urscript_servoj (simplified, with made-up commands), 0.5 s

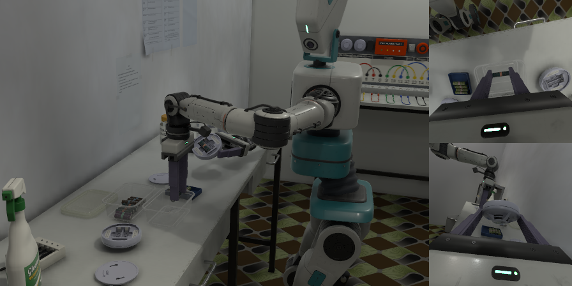R joints 27 33 -63 113 -4 6 -147, 414 107 124, 36 92 15, 91 -38 17, 102. L joints 100 75 -97 105 93 -92 25, 420 405 83, 0 0 -100, 7 100 0, 48. Torso joints 368. Base. Camera 1 1657 648, 23 -92 -30, -97 -25 2
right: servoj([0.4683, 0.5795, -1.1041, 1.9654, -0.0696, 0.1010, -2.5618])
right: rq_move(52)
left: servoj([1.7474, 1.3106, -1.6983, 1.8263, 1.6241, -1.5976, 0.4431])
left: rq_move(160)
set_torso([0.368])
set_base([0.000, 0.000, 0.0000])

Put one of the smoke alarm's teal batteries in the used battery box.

right: servoj([0.4668, 0.5792, -1.1029, 1.9656, -0.0702, 0.1022, -2.5628])
right: rq_move(72)
left: servoj([1.6257, 1.3125, -1.7409, 1.8416, 1.5513, -1.4528, 0.4592])
left: rq_move(180)
set_base([0.000, 0.000, 0.0003])
